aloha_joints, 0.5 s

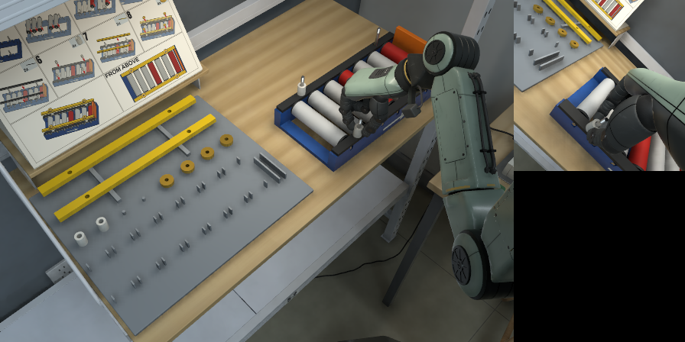R joints 3 -4 121 27 -91 -43, 478 85 84, -1 -1 -100, 68 73 -1, 5, tips 20 39 149, 22 72 150, 8 54 76, -13 52 67. Torso joints 790. Base. Camera -195 378 855, 60 -7 -80, -12 -99 -1
[0.051, -0.070, 2.107, 0.472, -1.594, -0.754, 0.04, 0.020, 0.039, 0.149, 0.022, 0.072, 0.150, 0.008, 0.054, 0.076, -0.013, 0.052, 0.067, 0.790, 0.000, 0.000, 0.000]

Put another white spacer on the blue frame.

[0.051, -0.061, 2.128, 0.473, -1.621, -0.740, 0.08, 0.020, 0.035, 0.149, 0.021, 0.076, 0.150, 0.008, 0.053, 0.076, -0.013, 0.052, 0.067, 0.790, 0.000, 0.000, 0.000]
